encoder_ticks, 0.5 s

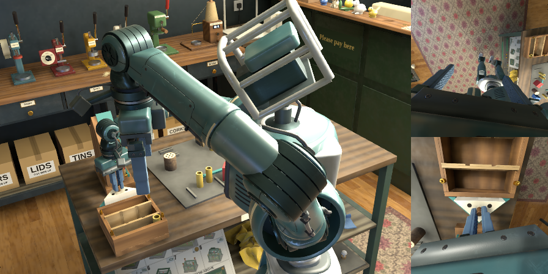R joints 75 60 -81 91 -97 86 -98, 485 -357 112, 0 0 -100, 79 61 0, 11. L joints 163 41 -119 91 -38 112 -133, 327 228 535, 0 0 -100, 0 -100 0, 110. Torso joints 487. Base. Camera 257 877 935, -5 -88 -48, -100 9 -5
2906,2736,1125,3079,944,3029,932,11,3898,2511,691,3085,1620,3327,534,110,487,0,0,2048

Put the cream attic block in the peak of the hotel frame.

2881,2732,1119,3069,934,2996,928,0,3898,2511,691,3085,1620,3327,534,110,487,0,0,2048
